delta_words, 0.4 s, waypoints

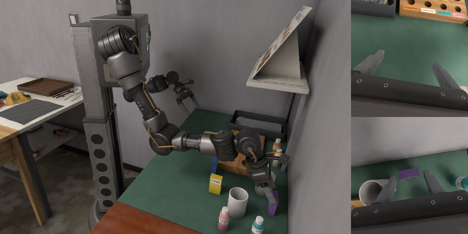R 337 580 581, 47 87 -17, -33 0 -94, 61. L 103 545 1168, 55 75 -36, -54 0 -84, 110. Base. Camera 668, 1 45 89, 100 -1 0

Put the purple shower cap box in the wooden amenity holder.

R right 12 down 25 near 4 ccw 1 close 5 L right 0
